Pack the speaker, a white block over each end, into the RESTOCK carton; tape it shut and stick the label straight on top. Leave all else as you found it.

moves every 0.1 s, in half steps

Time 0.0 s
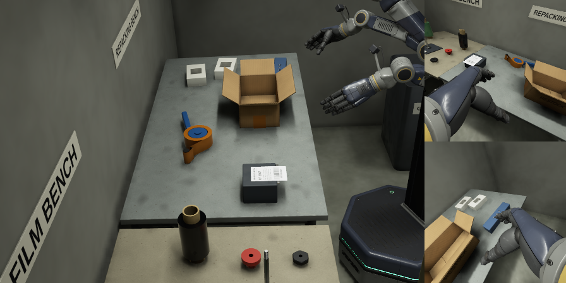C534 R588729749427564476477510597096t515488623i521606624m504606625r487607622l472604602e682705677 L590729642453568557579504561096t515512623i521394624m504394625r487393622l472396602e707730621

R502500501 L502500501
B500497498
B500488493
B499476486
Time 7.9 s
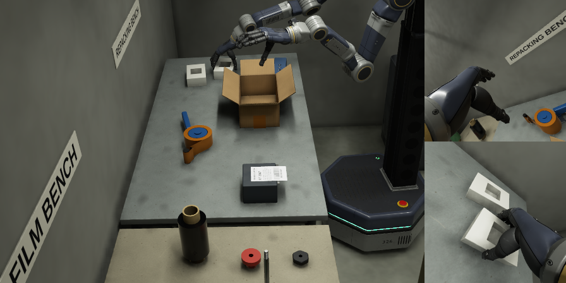C534 R495772806500600500401500516085t516498625i521598626m504598625r487597621l472596607e595709827 L519690661429568485567573514096t515512623i521394624m504394625r487393622l472396602e622728697

Rt498515501i500490501m500496500l500499501
Ri500489501
hold
R502494501i500492501l500501500e494492505
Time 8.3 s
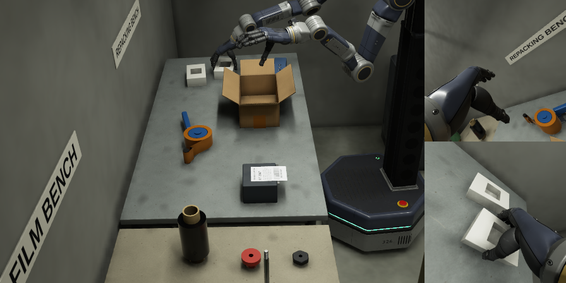C534 R495772806500600500401500516084t515497625i521596626m504597625r487596621l472596607e595709827 L519690661429568485567573514096t515512623i521394624m504394625r487393622l472396602e622728697

R503474500
R503454500500496500500
R502456497500486500500r501497501l500499501
R503470492500474500500
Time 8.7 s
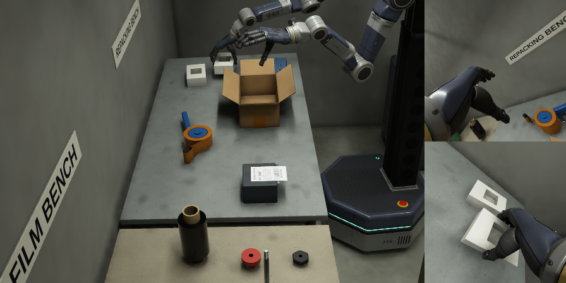C534 R495765806500600500401500512084t515497625i521596625m504597625r487596621l472596607e595708831 L519690661429568485567573514096t515512623i521394624m504394625r487393622l472396602e622728697

R506486492500468500500
R507494493500466500500r500498500l500501499
R509498491500464500500
R511500491500464500500l500498501
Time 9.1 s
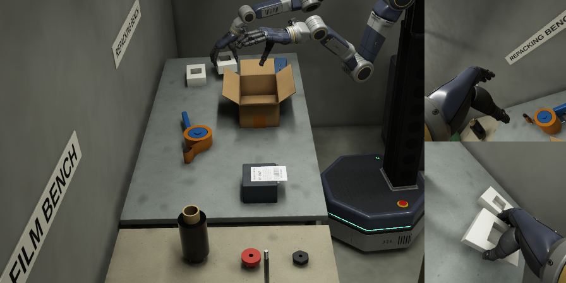C534 R496763804500600501402500483084t515497625i521596625m504597625r487597622l472597606e596707833 L519690661429568485567573514096t515512623i521394624m504394625r487393622l472396602e622728697

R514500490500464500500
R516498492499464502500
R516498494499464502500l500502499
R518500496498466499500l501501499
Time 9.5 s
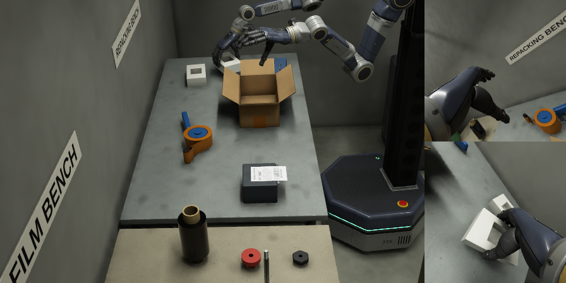C534 R499763802500600500410500457084t515497625i521596625m504597625r487597622l472597606e597707835 L519690661429568485567573514096t515512623i521394624m504394625r487393622l472396602e622728697

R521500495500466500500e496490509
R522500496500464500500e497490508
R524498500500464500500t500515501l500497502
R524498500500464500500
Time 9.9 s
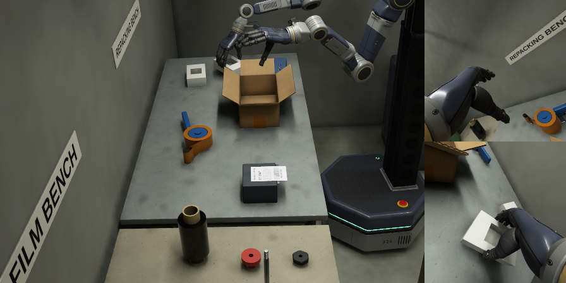C534 R504764802500600500424500435076t515504625i521593626m504596625r488596622l473596607e597706836 L519690661429568485567573514096t515512623i521394624m504394625r487393622l472396602e622728697

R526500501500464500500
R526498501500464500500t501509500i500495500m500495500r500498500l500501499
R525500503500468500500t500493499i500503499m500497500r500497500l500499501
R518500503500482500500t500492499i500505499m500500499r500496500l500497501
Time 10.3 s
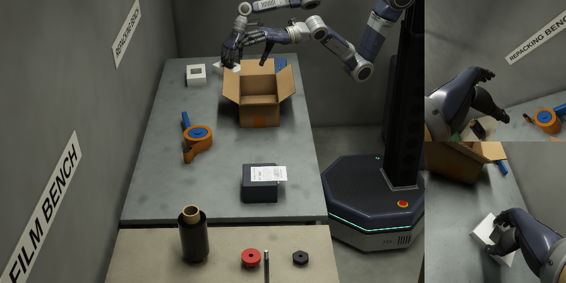C534 R509764802500600500443500418065t515510625i521589626m504591625r488593622l473594607e597706837 L519690661429568485567573514096t515512623i521394624m504394625r487393622l472396602e622728697

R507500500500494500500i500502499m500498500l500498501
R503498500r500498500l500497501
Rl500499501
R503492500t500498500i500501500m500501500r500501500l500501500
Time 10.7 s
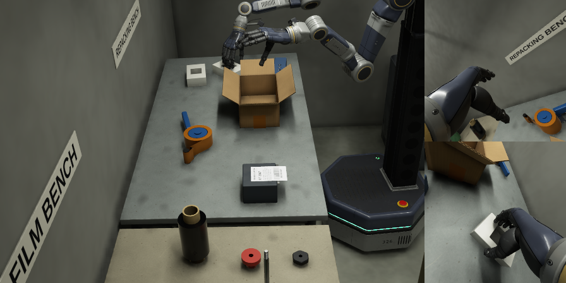C534 R509764802500600500443500418069t515505625i521589625m504589625r488590622l473591608e597706837 L519690661429568485567573514096t515512623i521394624m504394625r487393622l472396602e622728697

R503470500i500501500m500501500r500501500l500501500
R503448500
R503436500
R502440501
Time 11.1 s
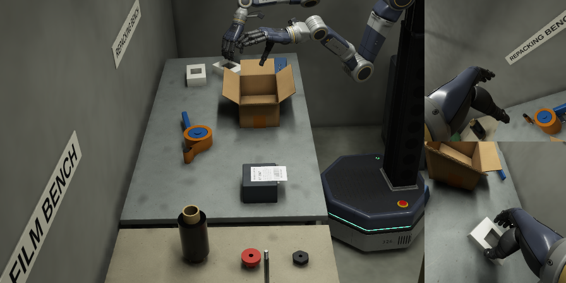C534 R509753802500600500443500418072t515504625i521590625m504590625r488591622l473592608e597704839 L519690661429568485567573514096t515512623i521394624m504394625r487393622l472396602e622728697

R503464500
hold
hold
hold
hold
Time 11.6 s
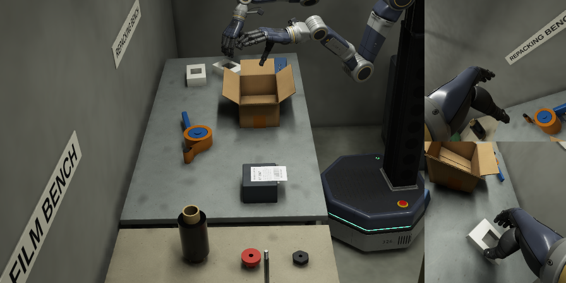C534 R509750802500600500443500418072t515504625i521590625m504590625r488591622l473592608e597703840 L519690661429568485567573514096t515512623i521394624m504394625r487393622l472396602e622728697

R501500498 L503502500
R501512498e494508501 L503512500e498512499
R503528500e496526502 L503528500e497530500
R502540501e497540500 L501540498e497540500
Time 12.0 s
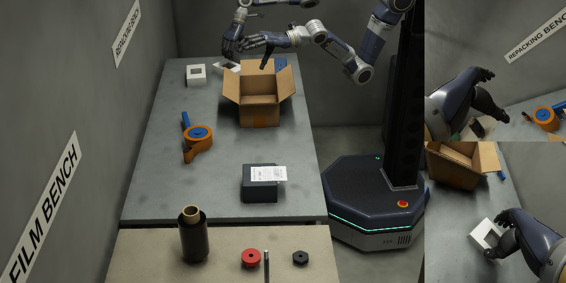C534 R509755802500600500443500418072t515504625i521590625m504590625r488591622l473592608e597705840 L519695661429568485567573514096t515512623i521394624m504394625r487393622l472396602e622732697

R502540501e497540498 L500540500e497542500
R503532500e497534498 L503532500e496534499
R503514500e497518498 Le496518499
L504502498
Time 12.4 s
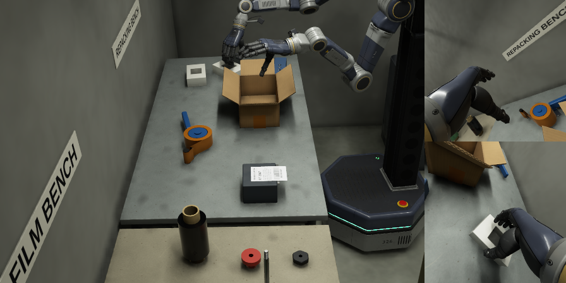C534 R509761802500600500443500418072t515504625i521590625m504590625r488591622l473592608e597713840 L519700661429569485567573514096t515512623i521394624m504394625r487393622l472396602e622739697

hold
L503502500
hold
Rt500497500i500503500m500503500r500503500l500503499
R510498493500506500500t500495500i500505500m500505500r500505500l500504498 L504492498
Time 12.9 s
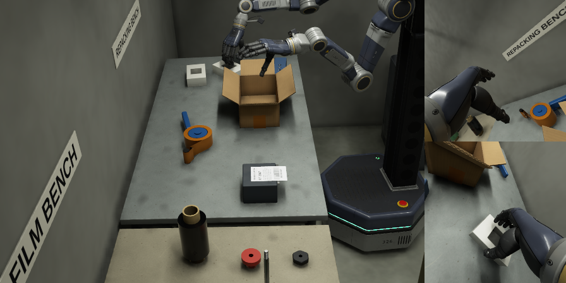C534 R509761802500600500443500418073t515503625i521591625m504591625r488592622l473593608e597713840 L519700661429568485567573514096t515512623i521394624m504394625r487393622l472396602e622739696

R521494488500516500500 L508486496
R530492482500522500500 L515480493500498500500
R537492479500526500500l499503499 L516478492501498498500
R541490477500532500500 L516474492
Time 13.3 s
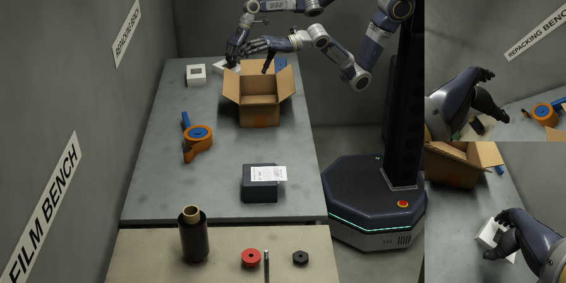C534 R514759799500600500431500427082t515498625i521595625m504595625r488596622l473593608e604718842 L521697660429569484567572515096t515512623i521394624m504394625r487393622l472396602e620738696

R543488477500534500500 L516470492501498498500
R548488477500534500500e540526502 L517470490500498497500
R549490479501536498500 L517470490
R551490480501536498500 L517470490500498500500
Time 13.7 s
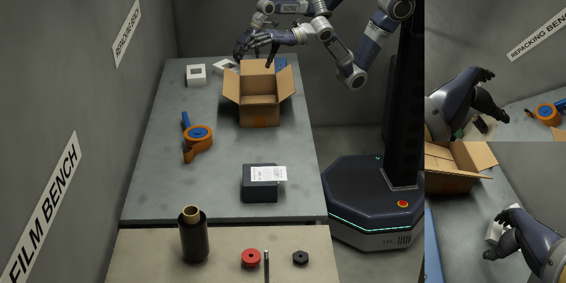C534 R524757794500600500415500448082t515498625i521595625m504595625r488596622l472596607e613724842 L524690658430570484568572516096t515512623i521394624m504394625r487393622l472396602e616735694

R551488480500536500500 L517470490501498498500
R554488482500536500500 L517470490
R556490483500536500500 L517468490500498497500
R558490484500536500500 L517470490
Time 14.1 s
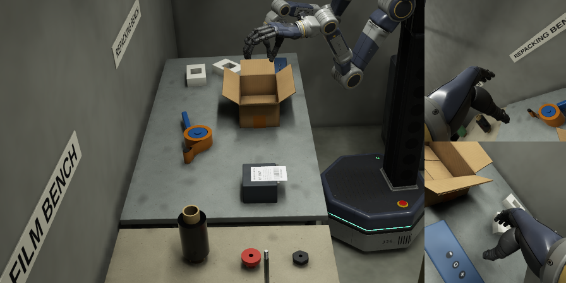C534 R536755790499600500404499473082t515498625i521595625m504595625r488596622l472596606e623732837 L528684656432571483569571517096t515512623i521394624m504394625r487393622l472396602e611732692

R559488486501536498500e530526472 L517470490500498500500
R562488485501536498500e528522471 L517470490500498500500
R564490486501536498500e530522465 L517470493501498498500
R557498489500534497500e531522463 L515474493
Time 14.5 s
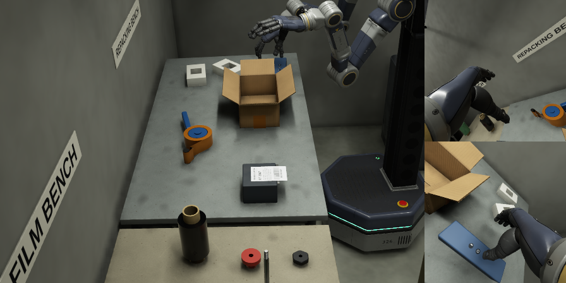C534 R549752787499600500400499500082t515498625i521595625m504595625r488596622l472596606e631738830 L531678654432571482569570518096t515512623i521394624m504394625r487393622l472396602e606729690

R547510492500530497500e534520463 L512478494
R533526494501520498500e542518461 L511484495
R523538495e551518460 L507490497500498500500
R514530498e538512471 L506494499
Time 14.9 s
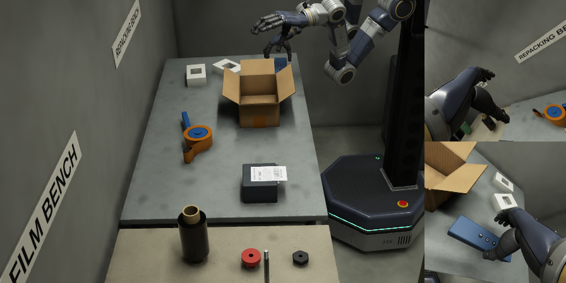C534 R556757786500600500401500516082t515498625i521595625m504595625r488596622l472596606e640742820 L533674653433572482569570519096t515512623i521394624m504394625r487393622l472396602e603726689

Re514504490
R502502501500500500500 L502498501
hold
hold
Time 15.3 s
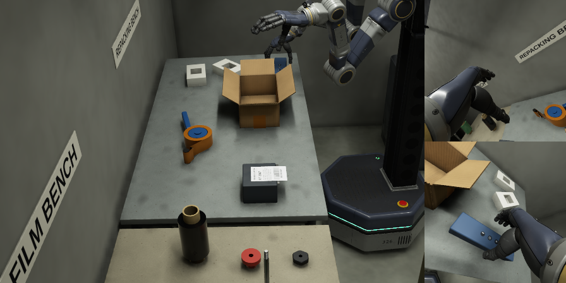C534 R557759786500600500401500516082t515498625i521595625m504595625r488596622l472596606e642743819 L533674653433572482569570519096t515512623i521394624m504394625r487393622l472396602e603726689

hold
R503498502
L503498502
R503500502
hold
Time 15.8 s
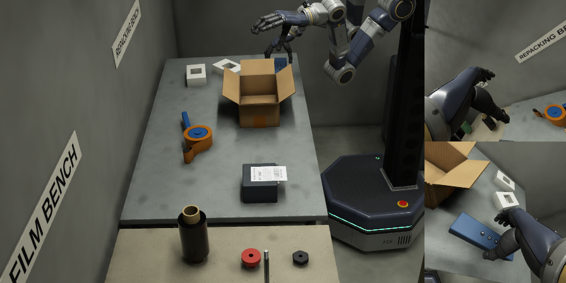C534 R557759786500600500401500516082t515498625i521595625m504595625r488596622l472596606e643743819 L533674653433572482569570519096t515512623i521394624m504394625r487393622l472396602e603726689

hold
R502532501e520502497
R500562500t500503500i500496500m500496500r500496500l500496501e527498510
R502562501t500504500i500495500m500495500r500495500l500496502e517494524
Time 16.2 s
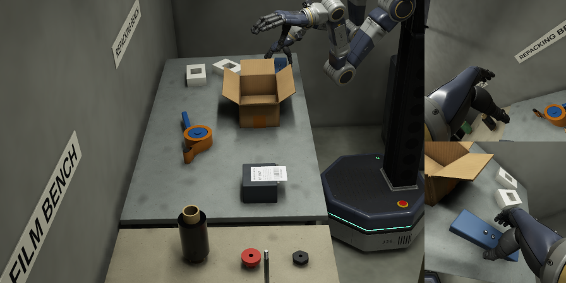C534 R557765786500600500401500516080t515499625i521594625m504595625r488595622l472595607e646743819 L533674653433572482569570519096t515512623i521394624m504394625r487393622l472396602e603726689

R503546502t500508500i500495500m500495500l500495502e506494529
R502528501t500504500i500495500m500495500r500495500l500495502e503496517
R502512501t500503500i500495500m500495500r500495500e501498508
R503504500t500500499i500499500m500499500e500500503
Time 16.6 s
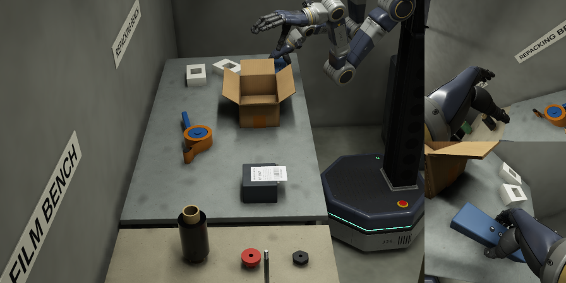C534 R557773786500600500401500516067t515505625i521587625m504588625r488588622l473589609e647742824 L533674653433572482569570519096t515512623i521394624m504394625r487393622l472396602e603726689

Rt500508500i500496500m500498500r500498500l500499500
Rt500502500i500499500r500499500
Rt500507500i500495500m500497500r500494500l500495500
Rt501518498i500489499m500493499r500493500l500494500
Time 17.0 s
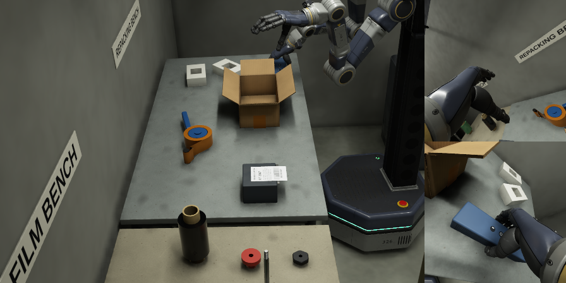C534 R557773786500600500401500516060t515510624i521585625m504586625r488585622l473586610e647742824 L533674653433572482569570519096t515512623i521394624m504394625r487393622l472396602e603726689

Rt500504500i500495500m500495500r500495500l500497500
Rt500498500i500501500m500495500r500499500l500497499
Rt500510499i500495500m500499500r500499500l500496500
Rt502526495i500487498m500496499r500497500
Rt503539489i499480496m500492498r500495499
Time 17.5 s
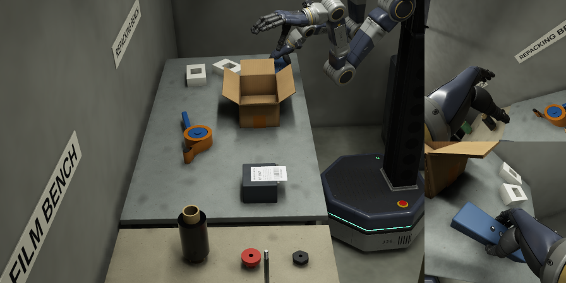C534 R557773786500600500401500516052t515514624i521580625m504581625r488581622l473580609e647742824 L533674653433572482569570519096t515512623i521394624m504394625r487393622l472396602e603726689

Rt503539488i499479496m500491498l500499500
Rt503539488i499478496m500489498r500494499
hold
Ri500477496l500498500
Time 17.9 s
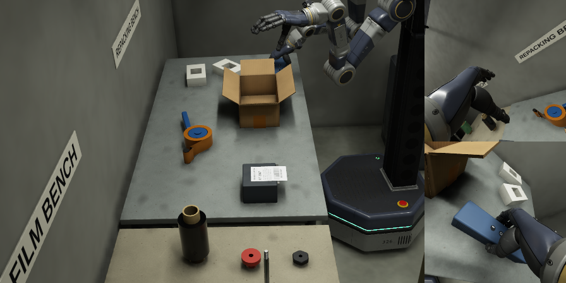C534 R557773786500600500401500516050t516516624i520581625m504581625r487581621l473580609e647742824 L533674653433572482569570519096t515512623i521394624m504394625r487393622l472396602e603726689

Rt502538488
hold
R503494500
R503476500
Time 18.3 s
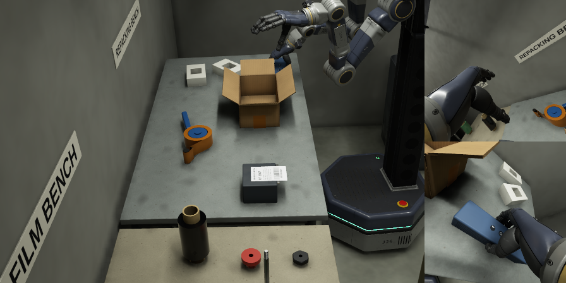C534 R557773786501600500401501516050t516516624i521581625m504581625r487580621l472580609e647742824 L533674653433572482569570519096t515512623i521394624m504394625r487393622l472396602e603726689

R500454500
R502436501t500538488l501498500
R504424501e473504483
R506410502e437488534
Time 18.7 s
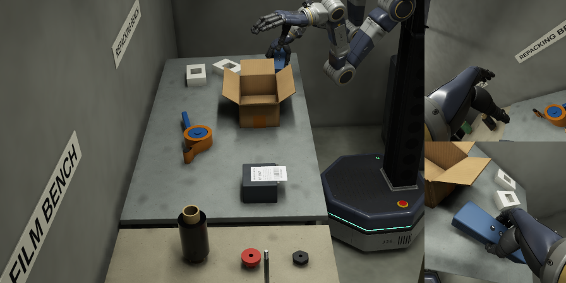C534 R557761786501600500401501516050t516516624i521581625m504581625r487580621l473580609e644743818 L533674653433572482569570519096t515512623i521394624m504394625r487393622l472396602e603726689

R502398501e404476562
R496390502497502500500e388464558
R491390499492504501500e388456544
R481414496483510503500e418466523
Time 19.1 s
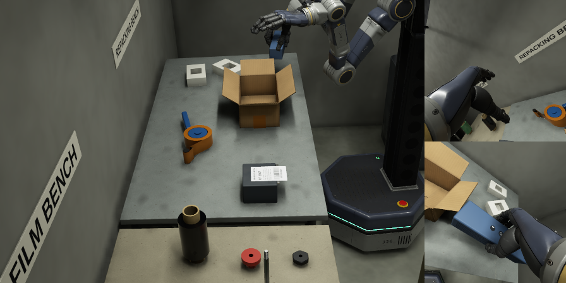C534 R555736786499600495402500518050t516516624i521580625m504581625r487580621l473580609e623736828 L533674653433572481569570519096t515512623i521394624m504394625r487393622l472396602e603726689

R472448495473516503500e458484507
R467474499468518504500e490498497
R463488501467518506500e507506493
R460496501468520507500e511510491
